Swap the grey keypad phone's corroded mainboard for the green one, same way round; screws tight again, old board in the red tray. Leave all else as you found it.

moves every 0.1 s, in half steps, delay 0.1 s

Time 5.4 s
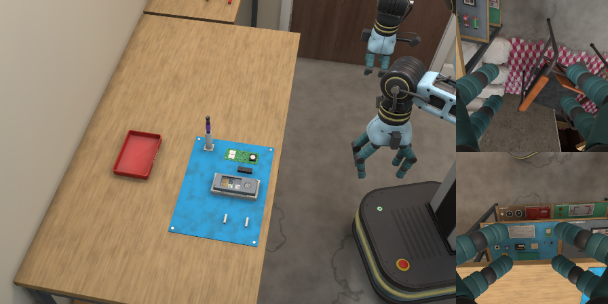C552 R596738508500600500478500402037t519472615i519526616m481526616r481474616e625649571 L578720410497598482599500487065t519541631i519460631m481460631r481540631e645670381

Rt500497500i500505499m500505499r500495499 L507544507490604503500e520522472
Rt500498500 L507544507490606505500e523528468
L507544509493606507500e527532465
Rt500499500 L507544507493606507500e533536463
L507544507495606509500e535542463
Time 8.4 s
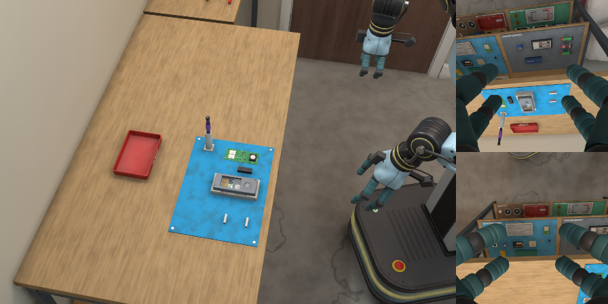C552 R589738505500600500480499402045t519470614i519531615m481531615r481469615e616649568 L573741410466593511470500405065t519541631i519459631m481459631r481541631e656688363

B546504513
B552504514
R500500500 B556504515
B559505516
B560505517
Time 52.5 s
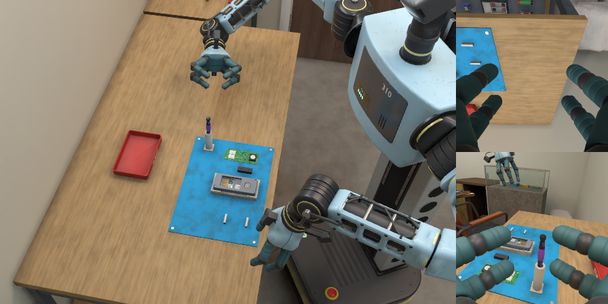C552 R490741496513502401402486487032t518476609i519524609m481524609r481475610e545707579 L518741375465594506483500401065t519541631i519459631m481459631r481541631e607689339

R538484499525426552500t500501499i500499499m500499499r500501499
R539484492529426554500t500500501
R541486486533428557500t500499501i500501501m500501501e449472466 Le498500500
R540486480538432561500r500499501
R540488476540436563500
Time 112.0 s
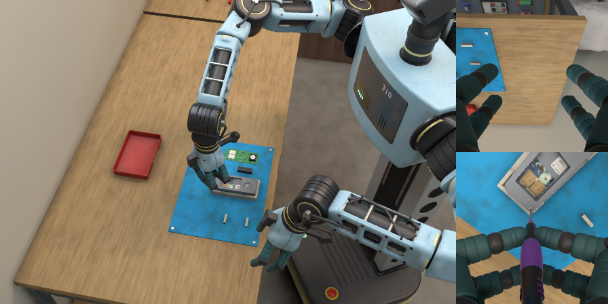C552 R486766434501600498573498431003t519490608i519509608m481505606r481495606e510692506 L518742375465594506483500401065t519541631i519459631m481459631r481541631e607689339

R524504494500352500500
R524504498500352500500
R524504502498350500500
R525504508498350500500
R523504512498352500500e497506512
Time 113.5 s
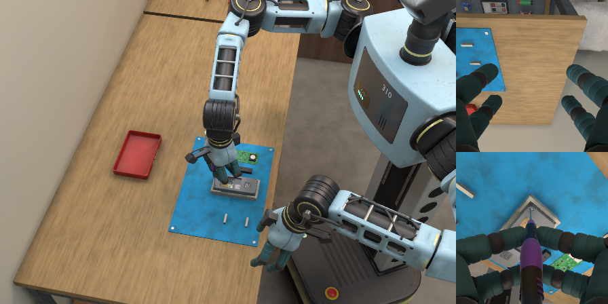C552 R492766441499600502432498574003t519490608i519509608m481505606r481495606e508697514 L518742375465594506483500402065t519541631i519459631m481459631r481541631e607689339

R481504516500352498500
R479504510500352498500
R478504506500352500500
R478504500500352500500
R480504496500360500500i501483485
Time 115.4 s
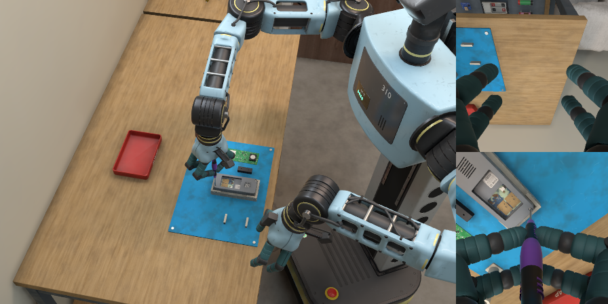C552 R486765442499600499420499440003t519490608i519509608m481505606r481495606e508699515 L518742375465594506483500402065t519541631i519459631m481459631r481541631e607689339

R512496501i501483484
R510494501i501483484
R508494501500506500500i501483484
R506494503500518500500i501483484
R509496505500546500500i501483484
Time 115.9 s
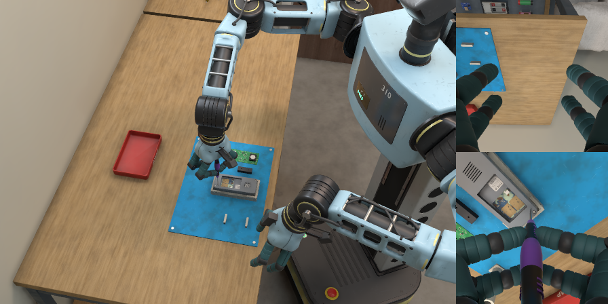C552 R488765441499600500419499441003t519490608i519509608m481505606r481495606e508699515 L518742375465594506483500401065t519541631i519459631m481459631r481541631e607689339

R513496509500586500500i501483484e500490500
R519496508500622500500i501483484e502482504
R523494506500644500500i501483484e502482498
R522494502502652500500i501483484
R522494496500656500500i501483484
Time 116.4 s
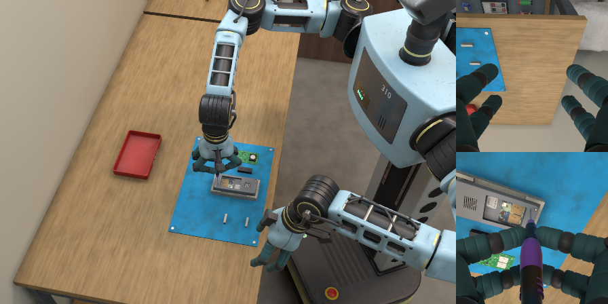C552 R491764442499600501400499505003t519490608i519509608m481505606r481495606e508696516 L518742375465594506483500401065t519541631i519459631m481459631r481541631e607689339

R519496492500656500500i501483484
R517496486500656500500i501483484
R515494483500656500500i501483484
R510494481500656500500i501483484
R504496480500656500500i501483484e504486474
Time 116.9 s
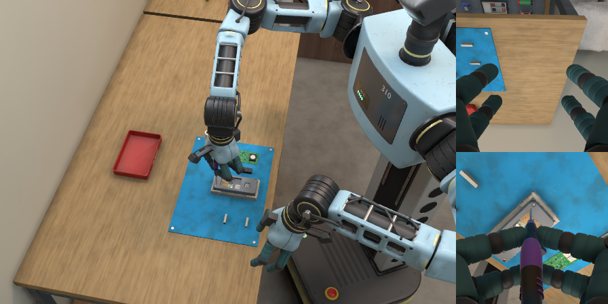C552 R494763440500600501458499591003t519490608i519509608m481505606r481495606e509695513 L518742375465594506483500401065t519541631i519459631m481459631r481541631e607689339

R500498478500656500500i501483484e504488474
R494498478500656500500i501483484
R490500481500656500500i501483484
R484500483500656500500i501483484
R479498488500656500500i501483484
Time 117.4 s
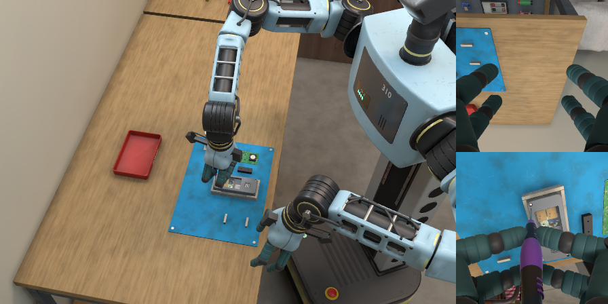C552 R493763435502600500561499580003t519490608i519509608m481505606r481495606e509693508 L518742375465594506483500401065t519541631i519459631m481459631r481541631e607688339

R477498492500656500500i501483484
R476498496500656500500i501483484
R474498500500656502500i501483484e505486488
R474498506500656500500i501483484
R477498512500656500500i501483484
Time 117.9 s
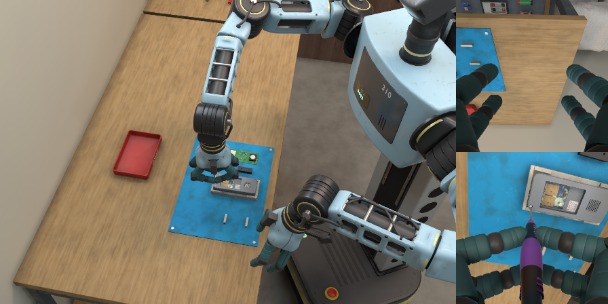C552 R488763433501600499599499484003t519490608i519509608m481505606r481495606e510691506 L518742375465594506483500401065t519541631i519459631m481459631r481541631e607688339

R479498516500656500500i501483484
R484498520500656500500i501483484
R488500523500656500500i501483484
R494498523500634500500i501483484
R497500516500588500500i501483484
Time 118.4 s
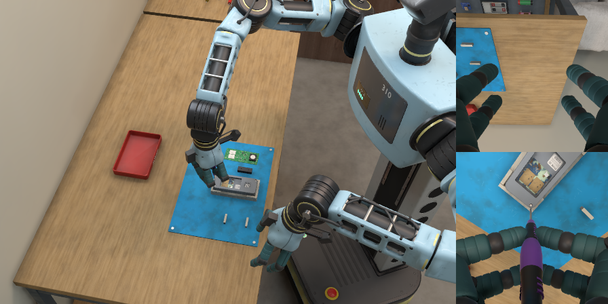C552 R484763436499600498532498405003t519490608i519509608m481505606r481495606e511688507 L518742375465594506483500401065t519541631i519459631m481459631r481541631e607689339

Ri501483484
Ri501483484
R500498504500504500500i501483484
Ri501483484
Ri501483484
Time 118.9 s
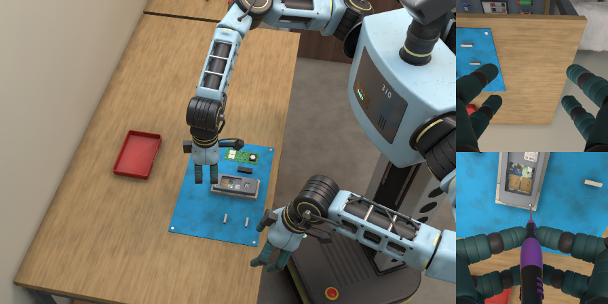C552 R484763438499600498504498400003t519490608i519509608m481505606r481495606e511687508 L518742375465594506483500401065t519541631i519459631m481459631r481541631e607689339

R504498502i501483484
R522498504500492500500i501483484
R545498506500484500500i501483484
R575500509500472500500i501483484
R597500511500464500500i501483484e506474520
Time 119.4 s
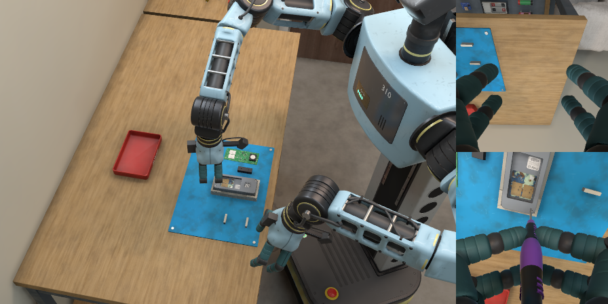C552 R489763438499600498511498401003t519490608i519509608m481505606r481495606e511685510 L518742375465594506483500402065t519541631i519459631m481459631r481541631e607689339

R610498512500460500500i501483484
R610498512500458498500i501483484
R593498512500464498500i501483484
R571498510502472498500i501483484
R545500506i501483484
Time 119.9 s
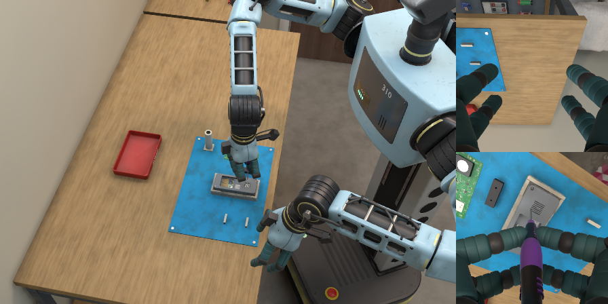C552 R509763440499600498536499407003t519490608i519509608m481505606r481495606e512680513 L518742375465594506483500401065t519541631i519459631m481459631r481541631e607689339

R524500504502492498500i501483484
Ri501483484
Ri501483484
Ri501483484
Ri501483484
R500502504i501483484
R502508504i501483484
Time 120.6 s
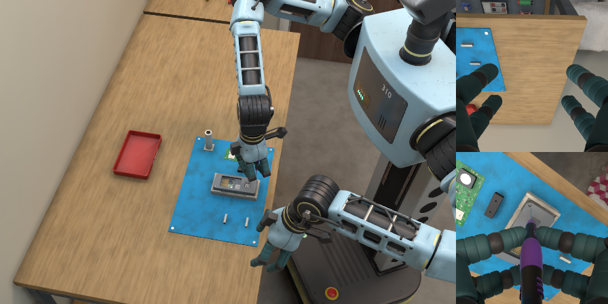C552 R511763440500600499539499408003t519490608i519509608m481505606r481495606e512680513 L518742375465594506483500402065t519541631i519459631m481459631r481541631e607689339

R502512504i501483484
R502512504i501483484
R502510504i501483484
R502508502i501483484
R502508502i501483484
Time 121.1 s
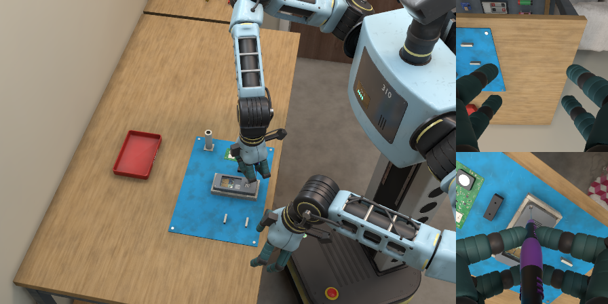C552 R512765441500600499539499408003t519490608i519509608m481505606r481495606e512681512 L518742375465594506483500401065t519541631i519459631m481459631r481541631e607689339

R500508502i501483484
R500506502i501483484
Ri501483484
Ri501483485
Ri501483485
Ri501483485
Ri501483485
Ri501483485
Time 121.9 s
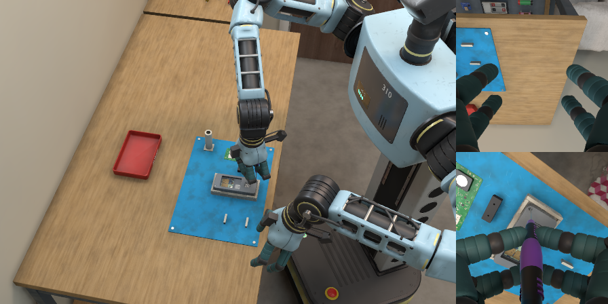C552 R512766441500600499539499408003t519490608i519509608m481505606r481495606e512682512 L518742375465594506483500401065t519541631i519459631m481459631r481541631e607689339

Ri501483485
R502504502498494502500i501483485
R506504497498456502500i501483485
R511504491498408500500i501483485
R515504489500368500500i501483485
R519504488500350500500i501483485
R523504492498344500500i501483485
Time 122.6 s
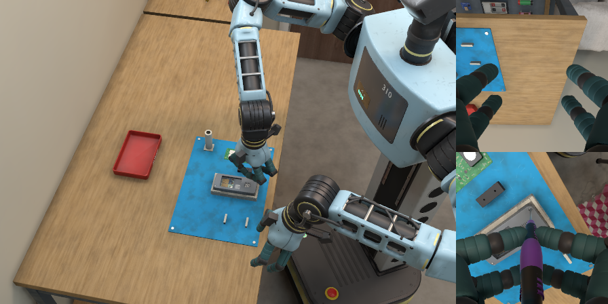C552 R513766439501600499584499445003t519490608i519509608m481505606r481495606e511685511 L518742375465594506483500401065t519541631i519459631m481459631r481541631e607689339

R526504498498342500500i501483485
R526504504498340500500i501483485e496516500
R525504508498340500500i501483485
R523504512498340500500i501483485
R522504518498342500500i501483485
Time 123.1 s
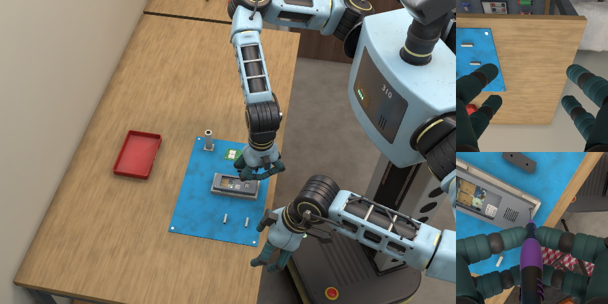C552 R518766439502600500587499549003t519490608i519509608m481505606r481495606e510688512 L518742375465594506483500401065t519541631i519459631m481459631r481541631e607689339

R516504523498342500500i501483485
R512504525498342500500i501483485
R506504526500340500500i501483485e496510522
R502504526500340500500i501483485e498508518
R496504526500340500500i501483485e498508522
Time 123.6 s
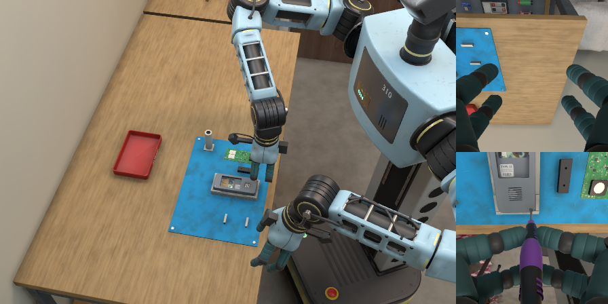C552 R520766443501600501496499600003t519490608i519509608m481505606r481495606e509690515 L518741375465594506483500402065t519541631i519459631m481459631r481541631e607689339

R492504525500340500500i501483485e498510522
R486504523500342498500i501483485
R482504520500342498500i501483485
R479504514500342498500i501483485
R477504510500340500500i502483485
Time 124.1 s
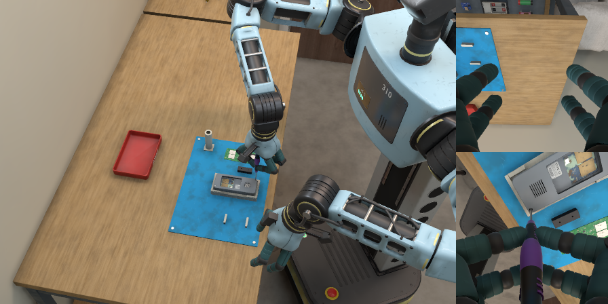C552 R518766447500600501409499542003t519490608i519509608m481505606r481495606e509692520 L518742375465594506483500402065t519541631i519459631m481459631r481541631e607689339

R476504504500340500500i502483485e499510506
R476504500500340500500i502483485e498510504
R477504494500340500500i502483485e498510498
R481504488500342500500i502483485e497512494
R484504483500342500500i502483485e499508484
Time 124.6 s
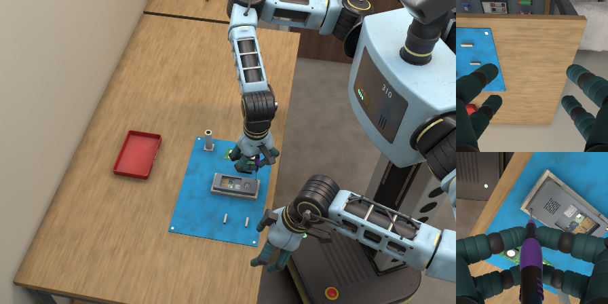C552 R513766446499600500421499439003t519490608i519509608m481505606r481495606e509694521 L518742375465594506483500401065t519541631i519459631m481459631r481541631e607688339

R488504481500346500500i502483485
R493504487500384502500i502483485
R497504492i502483485
R500504498500472502500i502483485
Ri502483485
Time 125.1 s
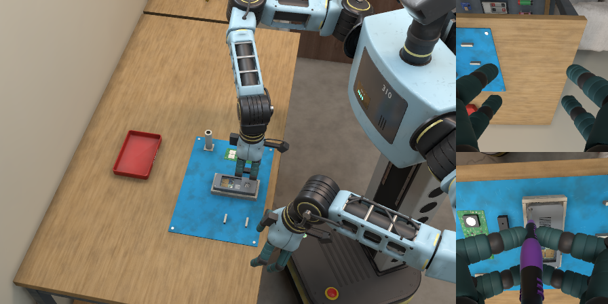C552 R511766443499600499481499402003t519490608i519509608m481505606r481495606e508695519 L518742375465594506483500401065t519541631i519459631m481459631r481541631e607689339

Ri502483485
Ri502483485
R500504504500500500500i502483485
Ri502483485
R500500504i502483485
R500494502i502483485
R502490504500506500500i502483485
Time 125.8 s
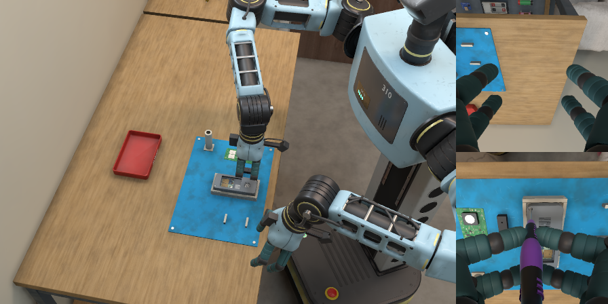C552 R511766443499600499482499402003t519490608i519509608m481505606r481495606e508695519 L518742375465594506483500401065t519541631i519459631m481459631r481541631e607689339

R503490506500518500500i502483484
R505490510500546500500i502483484
R507492515500586502500i502483484
R510494519500622500500i502483484
R516496519500644500500i502483484
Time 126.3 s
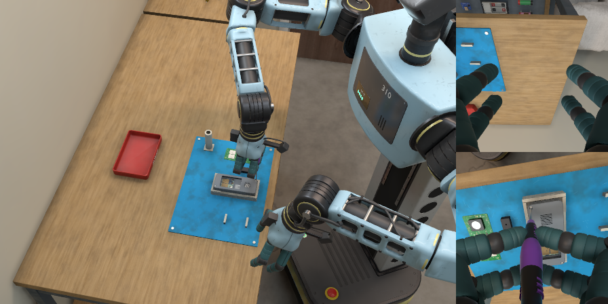C552 R512764445499600499454499411003t519490608i519509608m481505606r481495606e509694521 L518742375465594506483500402065t519541631i519459631m481459631r481541631e607689339

R520496516500652500500i502483484e503486506
R523496514502654500500i502483484e502484502
R525494510502654500500i502483484e502482500
R524494504500654500500i502483484e502486496
R524496498500654500500i502483484e503484488
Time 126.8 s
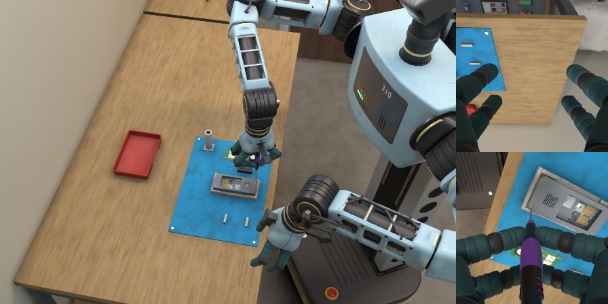C552 R515764447499600501400499495003t519490608i519509608m481505606r481495606e509691521 L518742375465594506483500401065t519541631i519459631m481459631r481541631e607688339

R523496492500654500500i502483484
R521496488500654500500i502483484
R519496484500654500500i502483484
R515498483500654500500i502483484
R508498479500654500500i502483484e504486474
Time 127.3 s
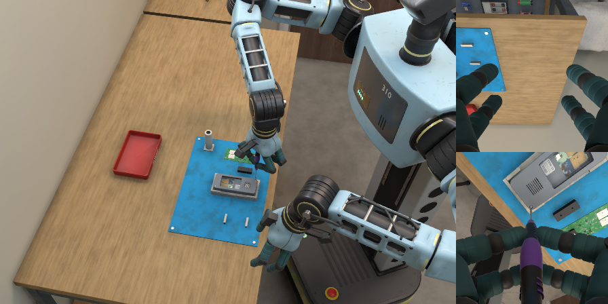C552 R520763445500600501448499585003t519490608i519509608m481505606r481495606e510688518 L518742375465594506483500401065t519541631i519459631m481459631r481541631e607689339

R504498478500654500500i502483484e504484476
R500498478500654500500i502483484e506482473
R494498478500654500500i502483484
R490500481500654500500i502483484
R485500485500654500500i502483484
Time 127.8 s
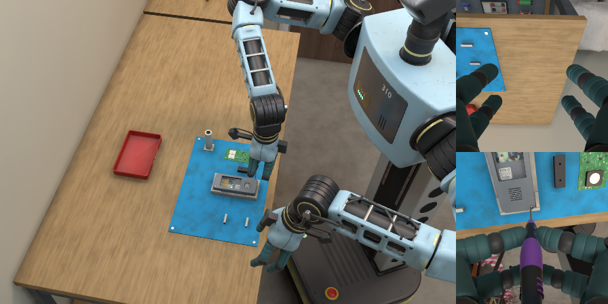C552 R520763440502600500550499587003t519490608i519509608m481505606r481495606e511685513 L518742375465594506483500401065t519541631i519459631m481459631r481541631e607689339

R481500490500654500500i502483484
R477498492500654500500i502483484e507480489
R478498498500654500500i502483484
R478498502500654500500i502483484
R479498508500656500500i502483484
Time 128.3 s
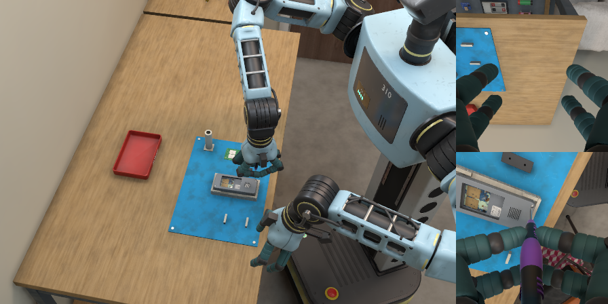C552 R516763438501600499600499498003t519490608i519509608m481505606r481495606e512682511 L518742375465594506483500401065t519541631i519459631m481459631r481541631e607689339

R479498512500656500500i502483484
R481500518500654500500i502483484
R485500517500632500500i502483484
R493498513500588500500i502483484
R497498508i502483484
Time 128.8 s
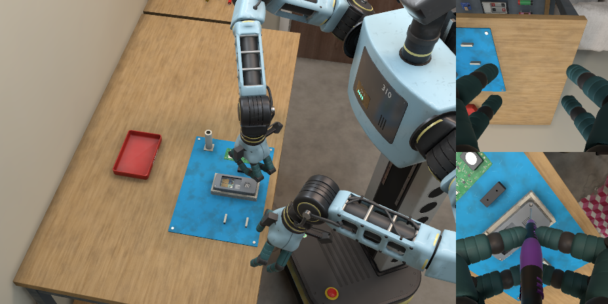C552 R512763440500600498550499413003t519490608i519509608m481505606r481495606e514677512 L518742375465594506483500401065t519541631i519459631m481459631r481541631e607689339

Ri502483484
Ri502483484
Ri502483484
R502500502i502483484
R502506502i502483484
R504512504502500500500i502483484
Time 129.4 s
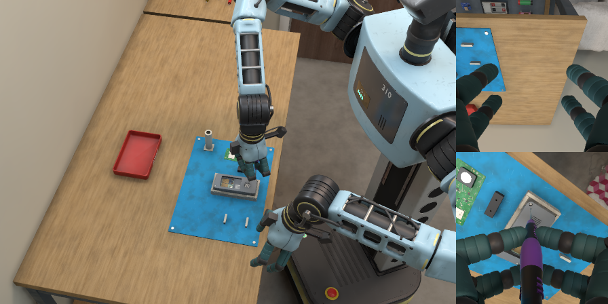C552 R511763441499600498540499408003t519490608i519509608m481505606r481495606e514677512 L518742375465594506483500401065t519541631i519459631m481459631r481541631e607689339

R504514504i502483484
R502512504i502483484
R502508502i502483484
R502506502i502483484
R502506502i502483484
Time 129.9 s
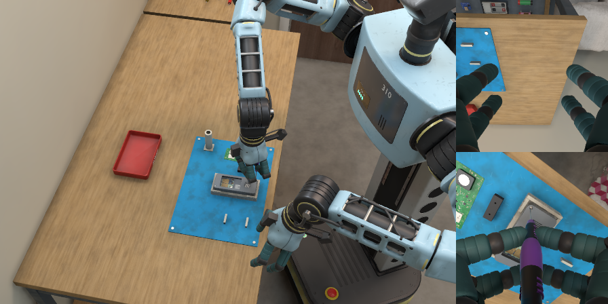C552 R512765441500600499539499408003t519490608i519509608m481505606r481495606e513678511 L518742375465594506483500401065t519541631i519459631m481459631r481541631e607689339

R500508504i502483484
Ri502483484
Ri502483484
Ri502483485
R502504502i502483485
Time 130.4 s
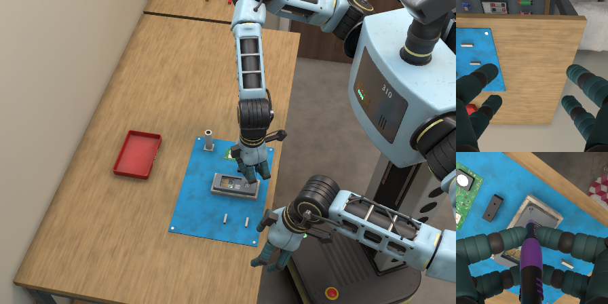C552 R512766441500600499539499408003t519490608i519509608m481505606r481495606e513678511 L518742375465594506483500401065t519541631i519459631m481459631r481541631e607688339

Ri502483485
Ri502483485
Ri502483485
R504504500498478500500i502483485
R507504493498434500500i502483485e497508494
R513504489498388500500i502483485
R519504488500358500500i502483485
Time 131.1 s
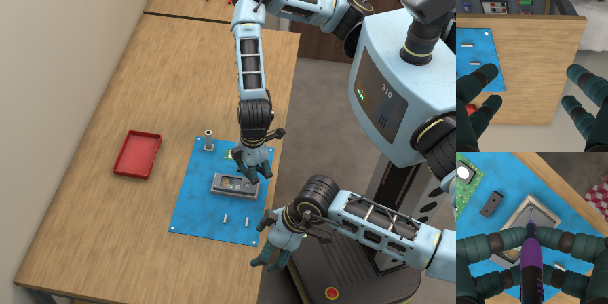C552 R512766440500600499563499422003t519490608i519509608m481505606r481495606e513679510 L518742375465594506483500401065t519541631i519459631m481459631r481541631e607689339

R523504490500346500500i502483485
R526504494498342500500i502483485
R526504500498342500500i502483485
R527504506498340500500i502483485
R525504512498340500500i502483485
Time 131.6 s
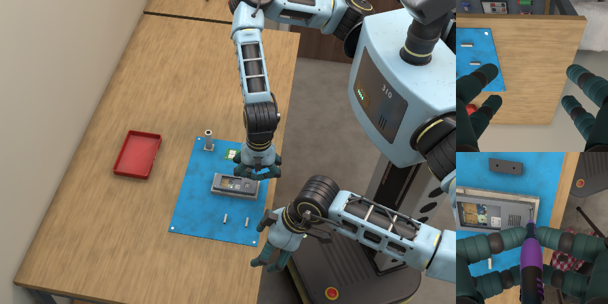C552 R517766438501600499598499518003t519490608i519509608m481505606r481495606e511684510 L518742375465594506483500401065t519541631i519459631m481459631r481541631e607689339

R522504516498340500500i502483485e493518515
R518504520500342498500i502483485e495514512
R514504523500342498500i502483485
R510504525500342498500i502483485
R504504528498342498500i502483485
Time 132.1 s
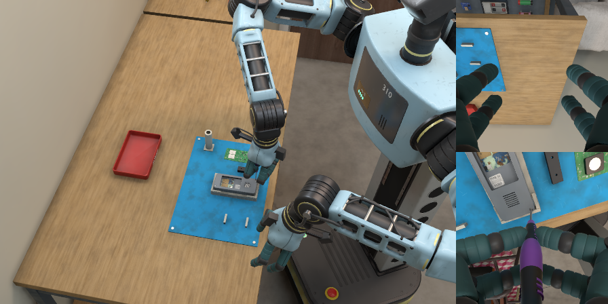C552 R520766442501600501529499596003t519490608i519509608m481505606r481495606e510687513 L518742375465594506483500401065t519541631i519459631m481459631r481541631e607689339

R500504528498340500500i502483485
R494504527500340500500i502483485e496514524
R490504525500340500500i502483485e498510520
R484504522500342498500i502483485
R481504518500342498500i502483485
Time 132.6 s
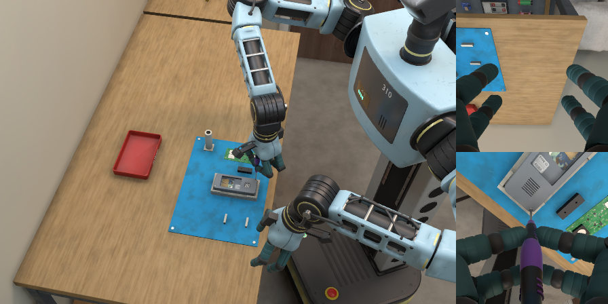C552 R519766446500600501428499569003t519490608i519509608m481505606r481495606e509689518 L518742375465594506483500402065t519541631i519459631m481459631r481541631e607689339

R477504512500342500500i502483485
R476504506500340500500i502483485
R476504502500340500500i502483485e498512504
R476504496500342500500i502483485e498510500
R479504492500342500500i502483485e498512496
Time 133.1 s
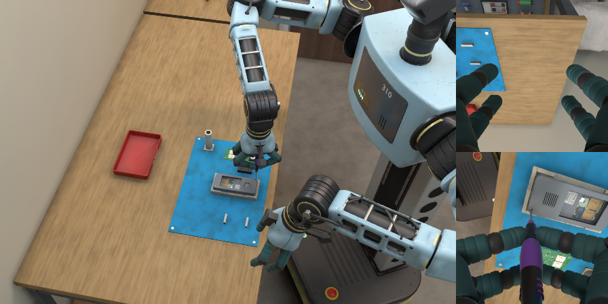C552 R514766447499600500405499468003t519490608i519509608m481505606r481495606e509692521 L518742375465594506483500401065t519541631i519459631m481459631r481541631e607689339

R483504487500342500500i502483485e497514488
R486504483500340500500i502483485e497516486
R490504483500362502500i502483485e498510482
R495504488500408502500i502483485
Ri502483485
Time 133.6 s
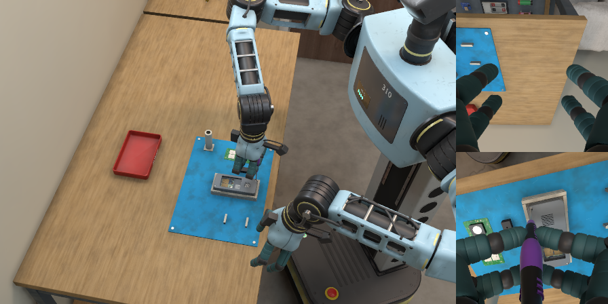C552 R511766444499600499474499403003t519490608i519509608m481505606r481495606e509694519 L518742375465594506483500401065t519541631i519459631m481459631r481541631e607689339

Ri502483485
Ri502483485
Ri502483485
Ri502483485
R500498502500500500500i502483485
R500490502500502500500i502483485
R500488504500512500500i502483485
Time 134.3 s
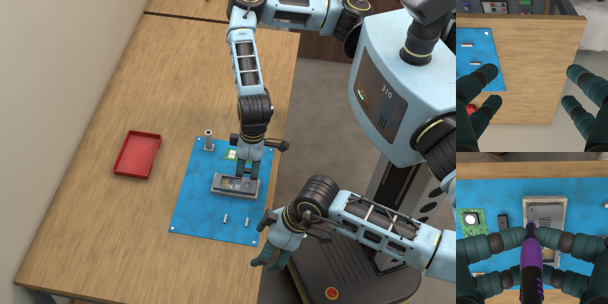C552 R511766443499600499481499402003t519490608i519509608m481505606r481495606e509694519 L518742375465594506483500401065t519541631i519459631m481459631r481541631e607689339

R503490508500528500500i502483484
R507492513500566500500i502483484
R510494517500606500500i502483484
R514496519500636500500i502483484
R518496519500648500500i502483484e503486508
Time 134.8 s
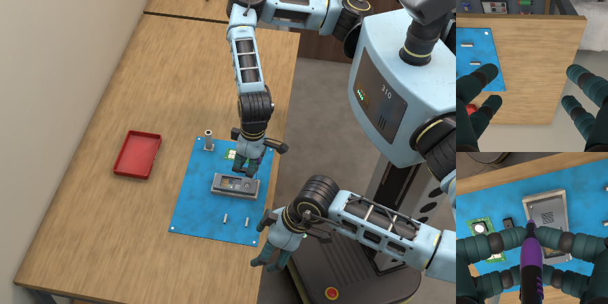C552 R512764445499600500445499416003t519490608i519509608m481505606r481495606e509692520 L518742375465594506483500402065t519541631i519459631m481459631r481541631e607689339

R522496516502652500500i502483484e502484504
R523496512502654500500i502483484e504480496
R525494506502654500500i502483484
R526496500500654500500i502483484
R524496496500654500500i502483484
